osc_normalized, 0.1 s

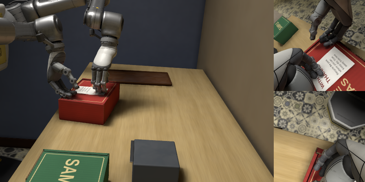R 559 -100 107, 84 -16 -53, -53 -1 -85, 18, tips 15 32 134, 25 69 135, 7 63 133, -11 70 131. L 617 22 99, 1 23 -97, -2 97 23, 53, tips 12 -13 134, 24 -80 135, 5 -84 134, -11 -89 131. Base. Camera 1028 -963 473, -25 90 -35, 96 29 6

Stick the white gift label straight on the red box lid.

[0.000, 0.000, 0.000, 0.000, 0.000, 0.000, 0.52, 0.000, 0.000, 0.000, 0.000, 0.000, 0.000, 0.000, 0.010, 0.005, 0.000, 0.000, 0.000, -0.071, 0.001, -0.001, 0.000, 0.000, 0.000, -0.17, 0.000, 0.000, 0.000, 0.002, -0.010, 0.000, 0.009, -0.009, 0.005, 0.000, 0.000, 0.000, 0.000, 0.000, 0.000]
